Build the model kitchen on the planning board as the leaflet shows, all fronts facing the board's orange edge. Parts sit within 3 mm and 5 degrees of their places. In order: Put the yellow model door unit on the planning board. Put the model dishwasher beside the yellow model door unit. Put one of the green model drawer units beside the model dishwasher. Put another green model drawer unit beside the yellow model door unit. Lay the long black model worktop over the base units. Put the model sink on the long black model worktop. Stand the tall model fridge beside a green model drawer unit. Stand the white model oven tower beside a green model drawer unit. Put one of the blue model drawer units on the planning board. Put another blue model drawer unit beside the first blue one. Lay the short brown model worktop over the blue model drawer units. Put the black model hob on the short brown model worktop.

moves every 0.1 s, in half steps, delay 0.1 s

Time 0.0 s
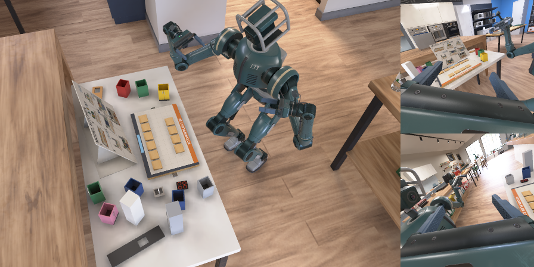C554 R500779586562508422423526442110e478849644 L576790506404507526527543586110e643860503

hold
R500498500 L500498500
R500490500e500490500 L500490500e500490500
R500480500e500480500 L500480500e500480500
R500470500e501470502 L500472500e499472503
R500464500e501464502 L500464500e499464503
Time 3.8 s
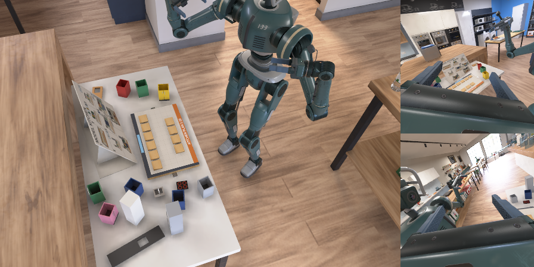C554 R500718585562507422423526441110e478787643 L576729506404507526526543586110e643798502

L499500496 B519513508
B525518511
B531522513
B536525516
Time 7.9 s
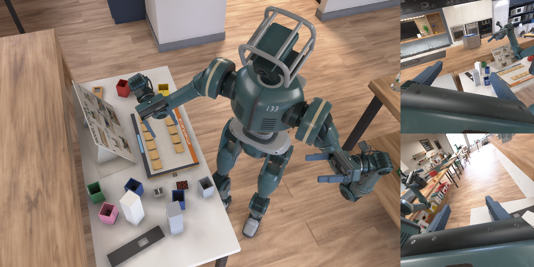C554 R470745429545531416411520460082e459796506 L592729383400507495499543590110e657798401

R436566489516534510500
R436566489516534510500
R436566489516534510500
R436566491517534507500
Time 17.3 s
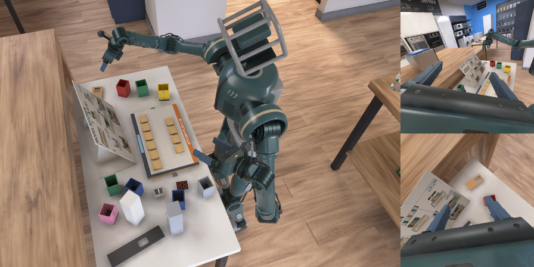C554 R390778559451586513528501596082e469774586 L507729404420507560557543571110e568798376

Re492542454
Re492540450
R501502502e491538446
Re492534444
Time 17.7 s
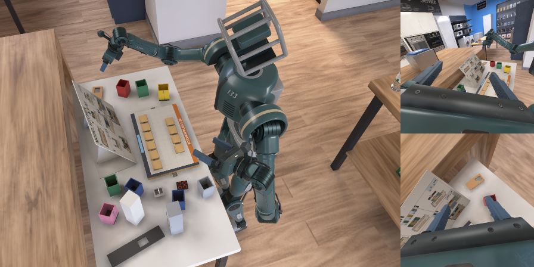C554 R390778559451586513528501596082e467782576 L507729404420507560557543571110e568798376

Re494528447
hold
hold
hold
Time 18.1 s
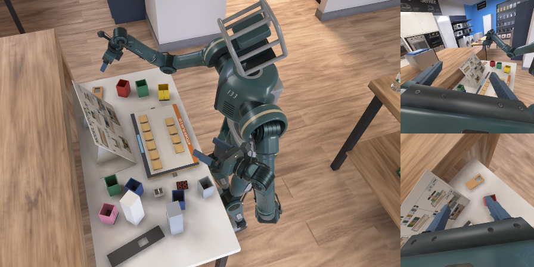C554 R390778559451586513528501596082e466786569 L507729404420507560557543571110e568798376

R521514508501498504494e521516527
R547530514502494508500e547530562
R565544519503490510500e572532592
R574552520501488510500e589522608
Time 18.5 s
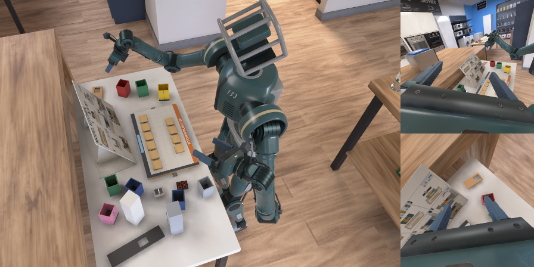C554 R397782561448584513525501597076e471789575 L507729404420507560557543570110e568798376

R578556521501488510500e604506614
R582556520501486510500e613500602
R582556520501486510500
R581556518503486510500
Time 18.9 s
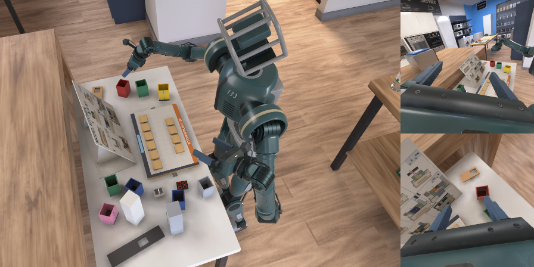C554 R416796566439579508515501599076e499793601 L507729404420507560557543570110e568798376

R580556520503488510500
R581558522501488510500
R581558524501488510500
R581556522503488510500
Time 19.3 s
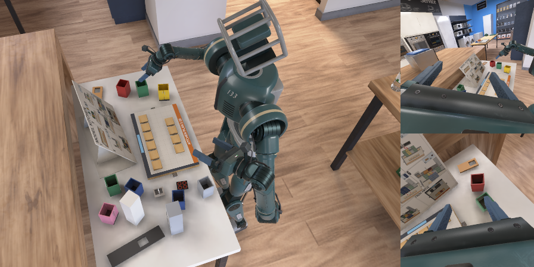C554 R433808570432573503505501600076e529801603 L507729404420507560557543570110e568798376

R581556522503488510500e654516463
R581556522501488510500e655504448
R581556522499490511500
R578552521499490509500e635468444
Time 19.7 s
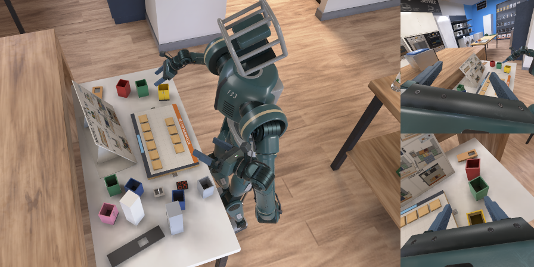C554 R448818574427568498497500600076e554803596 L507729404420507560557543570110e568798376

R562540518501490508500e600472445
R544530513502492506500e569484453
R523518505
R509506501
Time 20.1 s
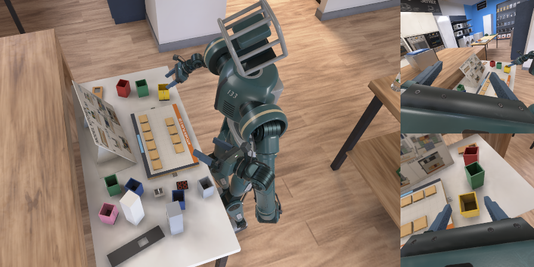C554 R460826577424564493491500600076e577797584 L507729404420507560557543571110e568798376

hold
hold
R487520498498500501500e488524481
R476540497e476544466
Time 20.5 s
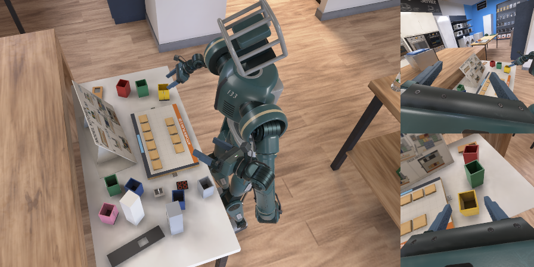C554 R460828577424564493491500600076e577799582 L507729404420507560557543571110e568798376

R469548495498500501500
R471548495498500501500
R476540497498500501500
R482530497
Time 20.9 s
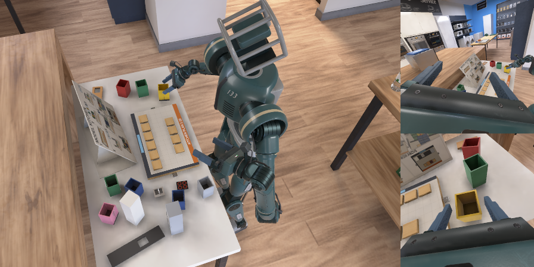C554 R454838576423564492491502600076e571806578 L507729404420507560557543571110e568798376

R487522498
R489518497
R494510500
hold
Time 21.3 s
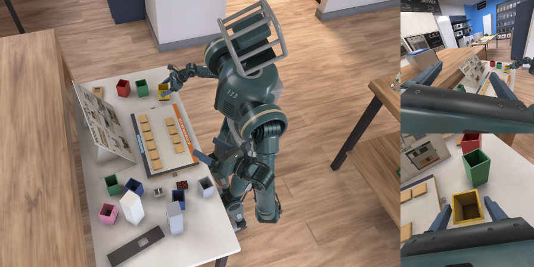C554 R451842575423564492491502600076e569808577 L507729404420507560557543571110e568798376

hold
R500500500
R500500500500500500460
R500500500500500500460
R500500500500500500460
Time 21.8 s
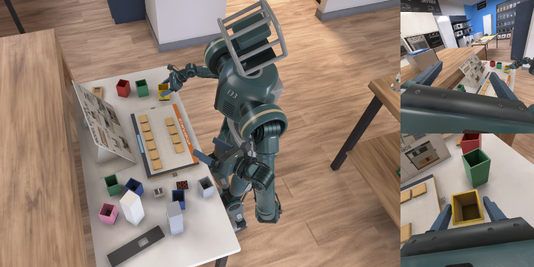C554 R451842576423564492491502600067e569808577 L507729404420507560557543571110e568798376

R500500500500500500460
R500500500500500500460
R500500500500500500490
R500496500500500500490
R499470496500498500490
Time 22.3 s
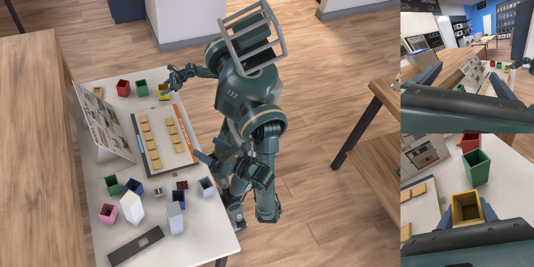C554 R451842576423564492491502600053e569808577 L507729404420507560557543571110e568798376

R498440488500494500500
R495430466498482501500
R492438444498470501500
R491454432500462500500
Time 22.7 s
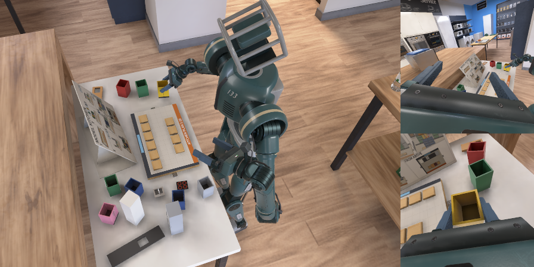C554 R451830571424564484482502598053e566805584 L507729404420507560557543571110e568798376

R491472427501462502500
R491484427499462503500
R494492428500462500500
R494498430500460500500
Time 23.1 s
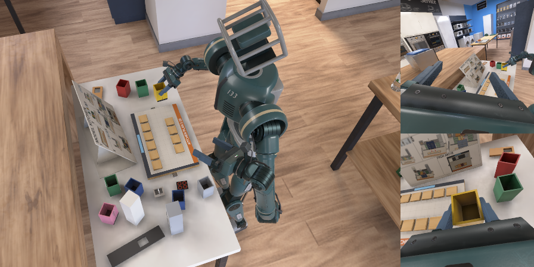C554 R449824557430563467458501591053e560803592 L507729404420507560557543571110e568798376

R494500430500462500500
R494500430500462500500e438490535
R494500430500462500500
R494500430500462500500
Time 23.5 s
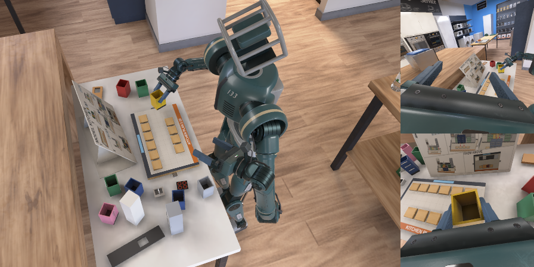C554 R447824540444563447431501573053e544801601 L507729404420507560557543571110e568798376

R494500430500462500500
R495500432500462500500
R497500432500462500500
R497500434500462500500
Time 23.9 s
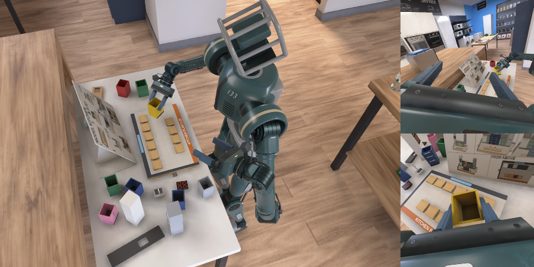C554 R446824525461564433414500550053e528800603 L507729404420507560557543571110e568798376

R496500434500462500500
R496500434498462501500
R497500434500462500500
R497500434500462500500e432522453
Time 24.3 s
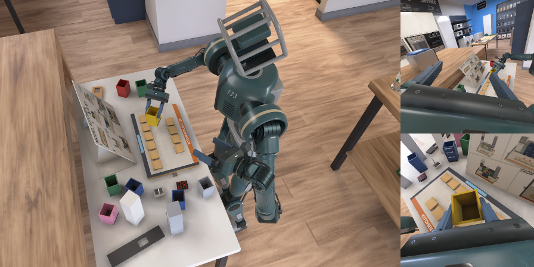C554 R445825511482564425403500524053e511802598 L507729404420507560557543571110e568798376

R498502435500462500500
R498504435500462500500
R496506436500462500500
R496512436500464500500
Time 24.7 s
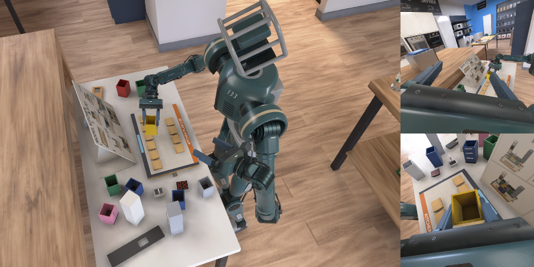C554 R445825497504564423400500495053e497806586 L507729404420507560557543571110e568798376

R497516440500466500500
R498524454500472500500
R499530471500482500500
R500522487500492500500
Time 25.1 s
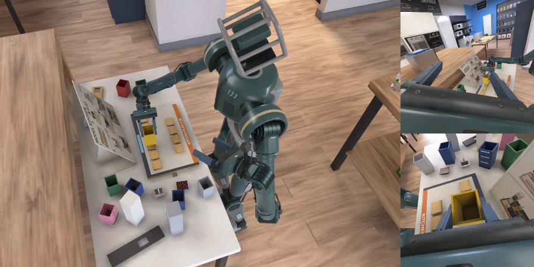C554 R444829485522564427404500472053e488807574 L507729404420507560557543571110e568798376

hold
hold
hold
R503508501
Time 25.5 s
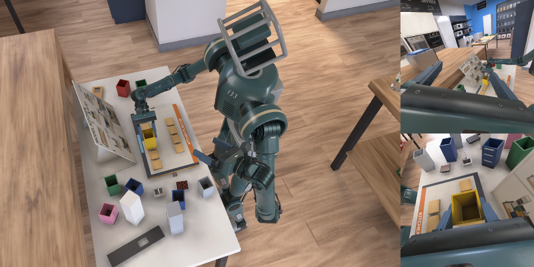C554 R444831485523564427405500470053e488807574 L507729404420507560557543571110e568798376

R503518503501498502500
R503520503
R503516501
R503516501
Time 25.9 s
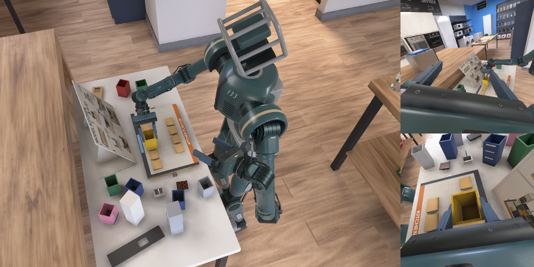C554 R444834485523565427405500469053e489808574 L507729404420507560557543571110e568798376

R500514500
R500510500
R500502500
hold
hold
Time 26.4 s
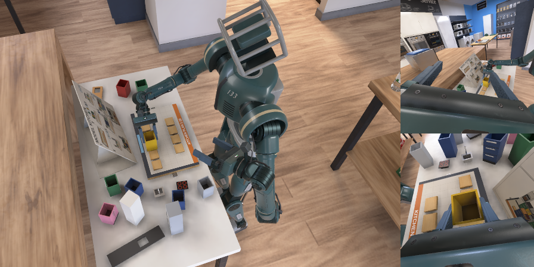C554 R445837485524564427405500469053e489808574 L507729404420507560557543571110e568798376

R500502500500500500515
hold
hold
hold
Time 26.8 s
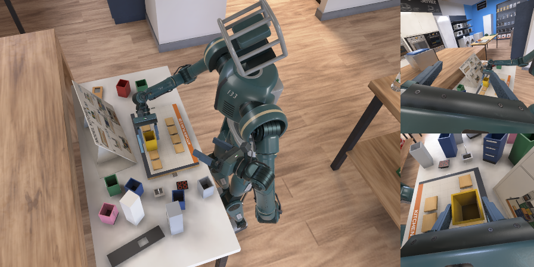C554 R445837485524564427405500469068e489808574 L507729404420507560557543571110e568798376

R497492505
R495480512
R492466521e495492512
R490454528e494488514
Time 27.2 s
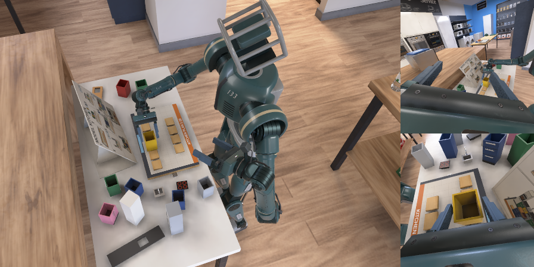C554 R444833487524564427405500469068e489807575 L507729404420507560557543571110e568798376

R489452531
R492458526
R493472519
R498486507
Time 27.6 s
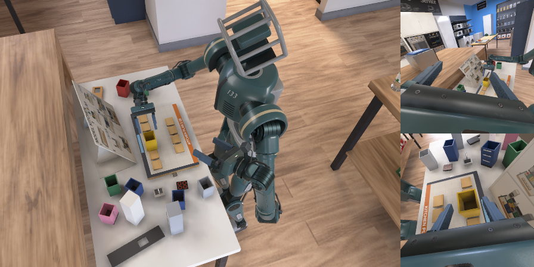C554 R442824493523564427405500469068e488804579 L507729404420507560557543571110e568798376

hold
hold
hold
R522498478502498499508
R547496456
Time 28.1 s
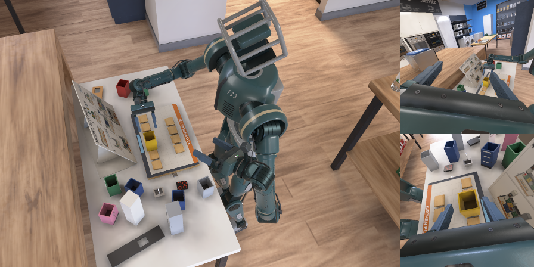C554 R442824493524565427405500469069e488804579 L507729404420507560557543571110e568798376

R564494439500496500500
R575494432500494500500
R582494427500494500500
R580492428500496500500e510524461
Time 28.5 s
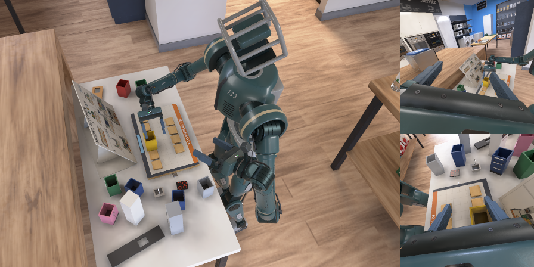C554 R457823479526565429406500466076e489808574 L507729404420507560557543571110e568798376

R580492428500496500500e511526455
R580492428500494500500e507522449
R577492427502494499500e506520446
R579492426500496500500
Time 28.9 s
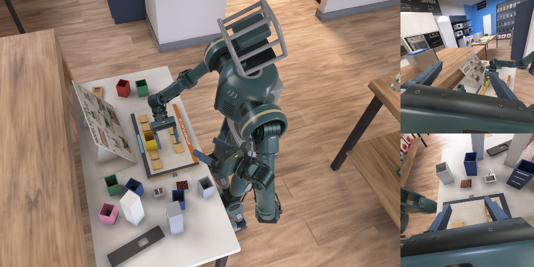C554 R474821464529566430407500462076e491813563 L507729404420507560557543571110e568798376

R579492426501496502500
R579494426500494500500
R579496426500494500500
R578502429500496500500e519514429
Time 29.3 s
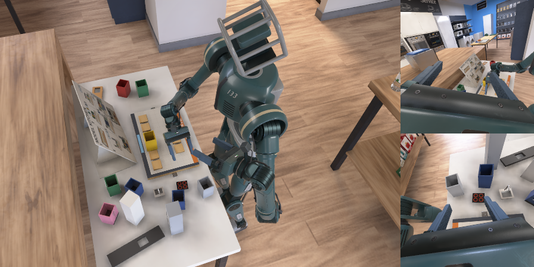C554 R491820447531566432409500459076e493816549 L507729404420507560557543571110e568798376

R578508429500496500500e525514429
R573516432502496499500e528510436
R552526452500496500500e525506460
R529534474e520506485
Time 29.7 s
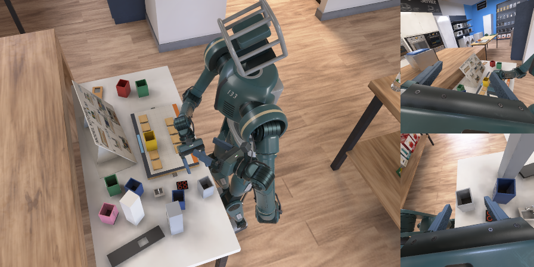C554 R505822434533567433410500456076e497818538 L507729404420507560557543571110e568798376

R511526490e512506498
R503508497500500500500
hold
hold
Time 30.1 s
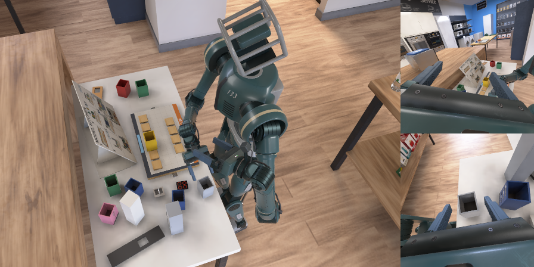C554 R509827430533567433411500455076e499819536 L507729404420507560557543571110e568798376

hold
R504520494
R510540486
R515548481
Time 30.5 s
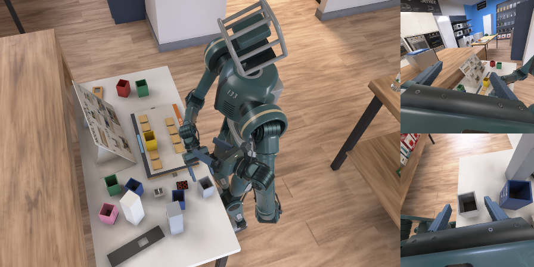C554 R510831429533567433411500455076e501820536 L507729404420507560557543571110e568798376

R515548481503498501500
R512540484
R506528487
R506522492
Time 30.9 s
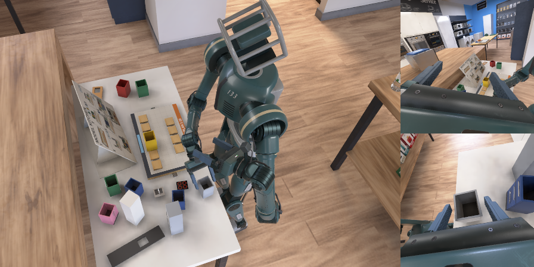C554 R512839425534568435411500454076e503820534 L507729404420507560557543571110e568798376

R504518492
R503512495
hold
hold
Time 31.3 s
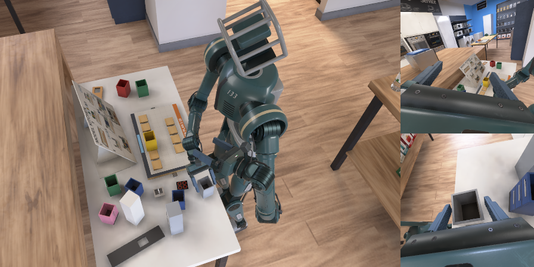C554 R513842424533568434411500455076e504821533 L507729404420507560557543571110e568798376

hold
R500500500500500500460
R500500500500500500460
R500500500500500500460
R500498500500500500460
R500500500500500500460
